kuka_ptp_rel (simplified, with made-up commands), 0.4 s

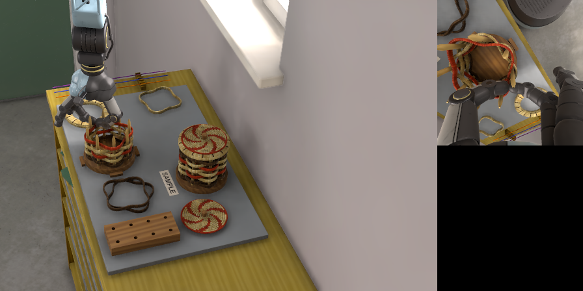R joints -19 65 4 111 -40 6 -74, 561 205 97, -1 0 -100, -70 72 0, 0, tips 0 -14 158, 30 95 176, 0 7 160, -30 94 176. Torso joints 859. Base. Camera 119 -1235 1315, 38 66 -65, 89 -45 7

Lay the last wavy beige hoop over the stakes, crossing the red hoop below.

PTP_REL {A1 -0.07, A2 0.17, A3 -0.02, A4 -0.15, A5 0.01, A6 -0.01, A7 0.04}
